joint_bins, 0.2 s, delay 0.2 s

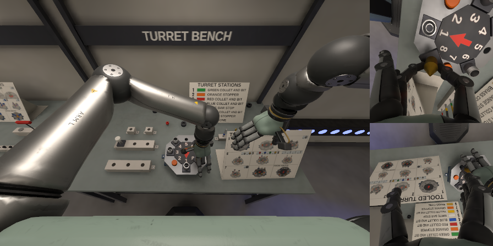R joints 141 56 -123 138 -77 25 77, 372 -265 354, 0 0 -100, 0 100 0, 126, tips 0 -75 145, 23 74 147, 0 74 147, -23 74 147. L joints 96 -3 -112 98 -67 3 25, 405 -76 147, -1 0 -100, 97 25 -1, 20, tips 0 19 144, 23 -87 142, 0 -19 146, -23 -78 145. Torso joints 850. Base. Head 0 50. Camera 132 -2 752, 64 0 -77, 0 -100 0

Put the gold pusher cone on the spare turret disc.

128 128 128 128 128 128 128 255 128 128 128 128 128 128 128 128 128 128 128 128 126 128 128 124 129 131 127 10 128 128 128 128 128 128 128 128 128 128 128 128 128 128 128 128 128 128
